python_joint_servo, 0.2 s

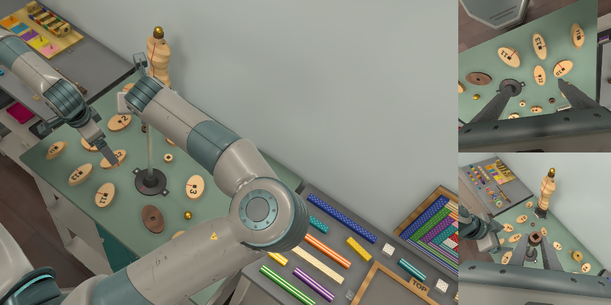R joints 132 30 -108 121 -84 50 48, 558 7 362, 42 43 -80, 71 -70 0, 31. L joints 89 40 -86 135 -104 91 -97, 495 138 138, 26 -5 -96, 20 98 0, 118. Torso joints 660. Base. Camera 51 -503 1199, 52 27 -81, 60 -79 13
right.servo_j([2.299, 0.528, -1.879, 2.103, -1.459, 0.864, 0.836])
right.gripper.move(0.031)
left.servo_j([1.558, 0.696, -1.507, 2.351, -1.808, 1.587, -1.692])
left.gripper.move(0.118)
torso.move(0.660)
base.move(0.000, 0.000, 0.000)

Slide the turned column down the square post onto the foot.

right.servo_j([2.290, 0.530, -1.885, 2.112, -1.474, 0.857, 0.842])
right.gripper.move(0.026)
